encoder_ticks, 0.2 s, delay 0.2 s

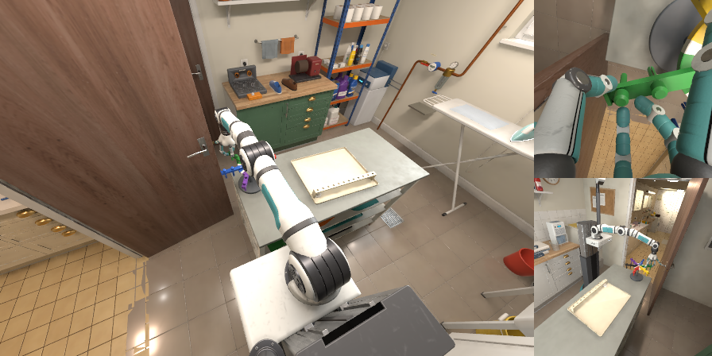R joints -4 74 30 -1 72 -136, 828 46 199, 6 -1 -100, -76 64 -5, 31, tips 0 -24 146, 111 -36 131, 14 18 146, -14 20 146, -111 -36 131. Torso joints 842. Base. Camera 15 158 933, 58 -25 -78, -39 -92 0
2007,2893,2394,2040,2865,499,31,0,-24,146,111,-36,131,14,18,146,-14,20,146,-111,-36,131,842,0,0,2048

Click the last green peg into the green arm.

2007,2892,2392,2040,2868,499,34,0,-24,146,114,-37,128,17,22,148,-14,19,146,-114,-37,129,842,0,0,2048
